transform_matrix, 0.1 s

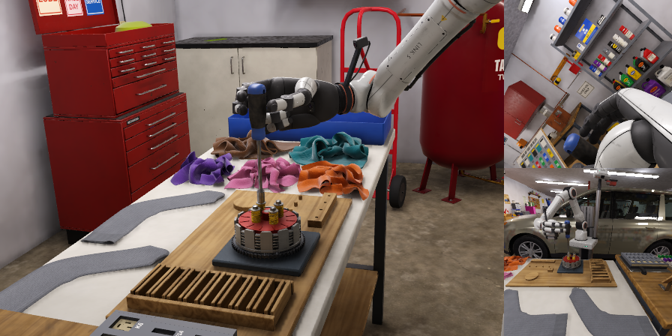R 650 127 301, -13 99 -1, 99 13 0, 44, tips 21 34 176, 34 100 178, 9 99 178, -14 57 93, -31 55 84. Base. Camera 11 933 506, 61 -74 -30, -78 -63 -4
matrix: 0.003 0.992 -0.126 0.650 0.008 0.126 0.992 0.127 1.000 -0.004 -0.008 0.301; gripper: 0.044; thumb: 0.021 0.034 0.176; index: 0.034 0.100 0.178; middle: 0.009 0.099 0.178; ring: -0.014 0.057 0.093; little: -0.031 0.055 0.084
base: 0.000 0.000 0.000

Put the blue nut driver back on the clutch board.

matrix: 0.004 0.992 -0.126 0.650 0.008 0.126 0.992 0.127 1.000 -0.005 -0.008 0.301; gripper: 0.038; thumb: 0.021 0.038 0.176; index: 0.034 0.095 0.178; middle: 0.009 0.094 0.178; ring: -0.014 0.058 0.093; little: -0.030 0.055 0.084
